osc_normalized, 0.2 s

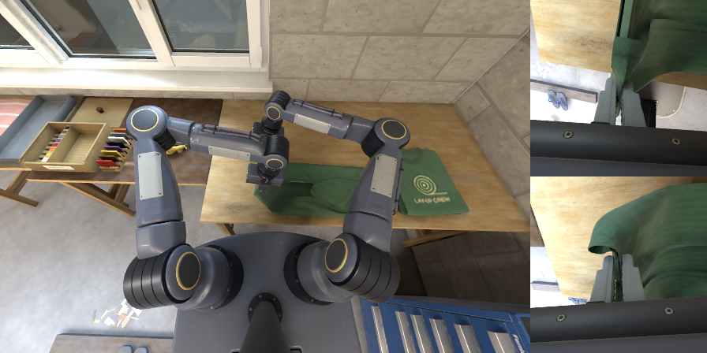R 509 -10 960, 2 23 -97, -7 -97 -23, 7. L 338 8 959, 1 23 -97, -7 -97 -23, 5. Base. Head -2 61. Camera 40 -3 1583, 48 -2 -88, -4 -100 0

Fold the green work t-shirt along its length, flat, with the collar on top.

[-0.007, -0.060, 0.041, 0.026, -0.006, 0.000, 0.87, -0.003, -0.058, 0.047, 0.024, -0.001, 0.000, 1.00, 0.000, 0.000, 0.000, 0.000, 0.000]
